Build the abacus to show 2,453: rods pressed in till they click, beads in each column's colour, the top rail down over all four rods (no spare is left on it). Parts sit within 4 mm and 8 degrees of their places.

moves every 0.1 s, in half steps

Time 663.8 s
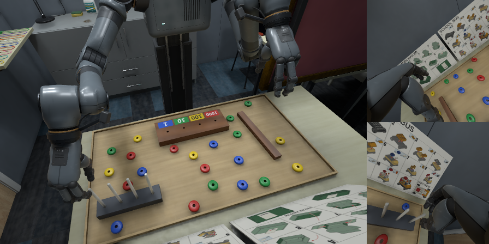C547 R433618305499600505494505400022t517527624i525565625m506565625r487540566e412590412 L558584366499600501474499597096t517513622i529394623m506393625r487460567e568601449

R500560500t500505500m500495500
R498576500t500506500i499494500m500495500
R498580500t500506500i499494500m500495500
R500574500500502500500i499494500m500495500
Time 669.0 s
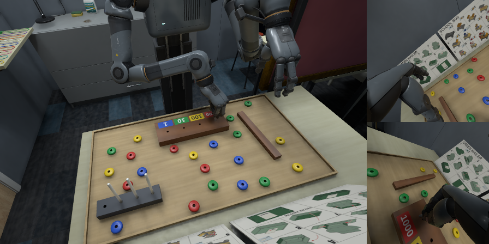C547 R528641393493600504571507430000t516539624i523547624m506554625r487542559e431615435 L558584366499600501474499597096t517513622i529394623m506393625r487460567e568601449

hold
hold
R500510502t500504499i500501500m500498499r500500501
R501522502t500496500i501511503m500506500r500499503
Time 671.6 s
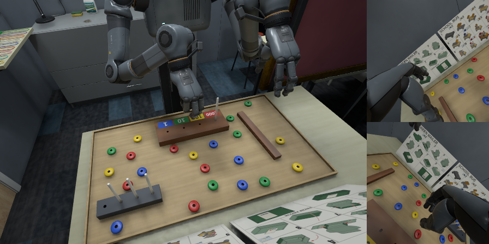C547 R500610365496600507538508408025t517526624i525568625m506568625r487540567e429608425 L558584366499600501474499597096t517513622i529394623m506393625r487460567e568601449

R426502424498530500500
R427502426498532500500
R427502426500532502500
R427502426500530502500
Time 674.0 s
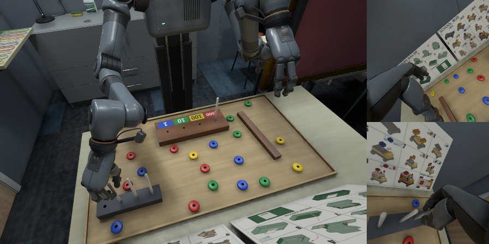C547 R445632309501600506461506408009t517533624i525559625m506560625r487540567e425598413 L558584366499600501474499597096t517513622i529394623m506393625r487460567e568601449

R500560500t500505500i499493500m500494500e500508508
R500544500t500505499i500495499m500494499
R500526500t500506499m500495499
R500514502t500503499i500497499m500499499
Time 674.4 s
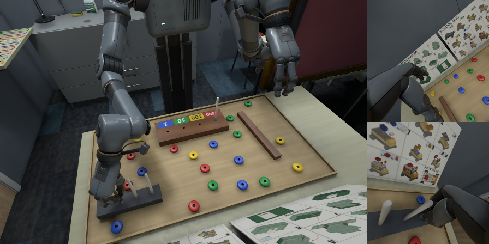C547 R445642308501600506461506408000t517537624i524552625m506554625r487540567e425599414 L558584366499600501474499597096t517513622i529394623m506393625r487460567e568601449

R501510502t501506498i500496499m500498499r500500498
R500504502r500500497
R500486500i500496499
R500468502r500500497
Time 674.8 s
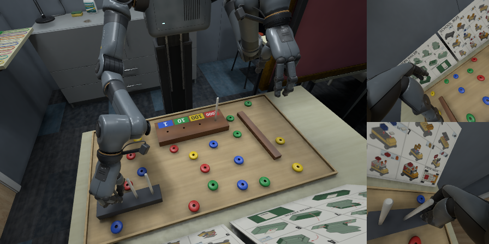C547 R445642309501600506461506408000t517539623i524552625m506554624r487540565e425599414 L558584366499600501474499597096t517513622i529394623m506393625r487460567e568601449

R498456516500498500500r500500497
R497458536500492502500
R506470567500484502500r500500497
R518486593500476500500
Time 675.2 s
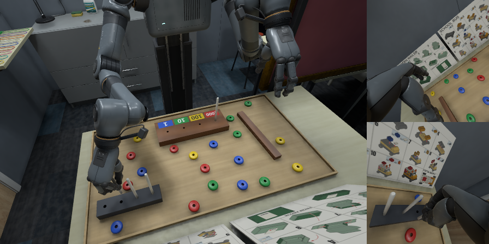C547 R445634316500600505466505406000t517538623i524551625m506554624r487540562e420602420 L558584366499600501474499597096t517513622i529394623m506393625r487460567e568601449

R534496603500472498500e458538570
R551498603502472500500r500501498e468530564
R564500598502472500500e480524555
R572502594502470500500
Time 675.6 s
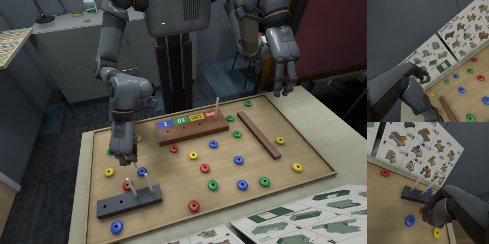C547 R455633338499600505487505401000t517538623i524551625m506554624r487541559e413609434 L557584366499600501474499597096t517513622i529394623m506393625r487460567e568601449

R577502589502470500500
R580500586502472499500
R583500582500472498500
R586502579500470500500
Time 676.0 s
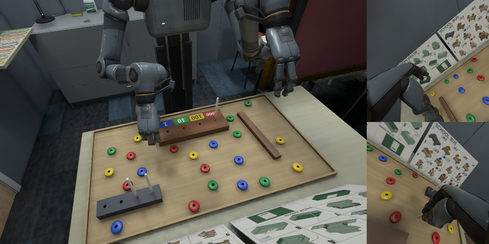C547 R473633357498600504508505400000t517538623i524551625m506554624r487541559e413613442 L557584366499600501474499597096t517513622i529394623m506393625r487460567e568601449

R588502577502470500500
R589500575502472499500
R589500573500472498500e518508500
R589500573500472500500e522506495
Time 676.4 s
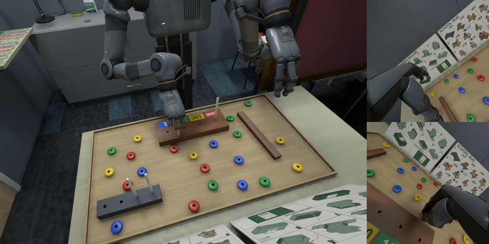C547 R492634374497600504530505405000t517538623i524551625m506554624r487541559e417615444 L558584366499600501474499597096t517513622i529394623m506393625r487460567e568601449

R588498569500472500500
R581500563500474498500
R561502546500482498500
R538502528502488500500
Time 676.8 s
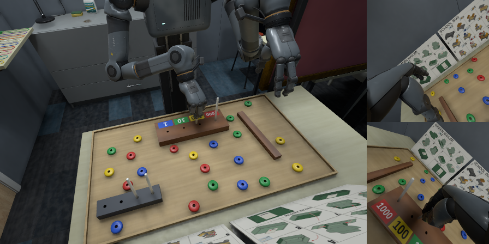C547 R509634387496600503547504412000t517538623i524551625m506554624r487541559e423617443 L558584366499600501474499597096t517513622i529394623m506393625r487460567e568601449

R519500515
R505500503
R500500500500500498500
hold
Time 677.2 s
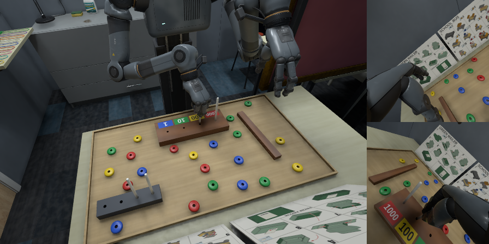C547 R511634389496600504549505413000t517538623i524551625m506554624r487541559e424617443 L558584366499600501474499597096t517513622i529394623m506393625r487460567e568601449

R498500500
R500506500
R502512500
R500514498
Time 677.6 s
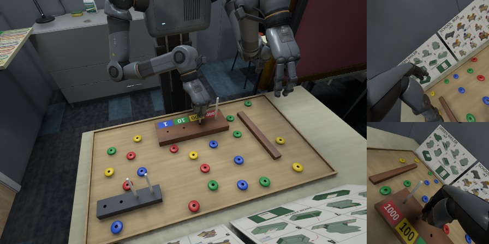C547 R512635389496600504549505413000t517538623i524551625m506554624r487541559e424617443 L558584366499600501474499597096t517513622i529394623m506393625r487460567e568601449

R499512496
R499512496
R499514496
R498518500500500498500
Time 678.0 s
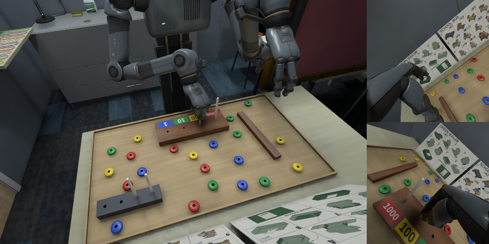C547 R511638388496600504549505413000t517538623i524551625m506553624r487541559e424617444 L558584366499600501474499597096t517513622i529394623m506393625r487460567e568601449

R497520503499500496500r500501500
R498514501t500504499r500500501
hold
Rr500500502
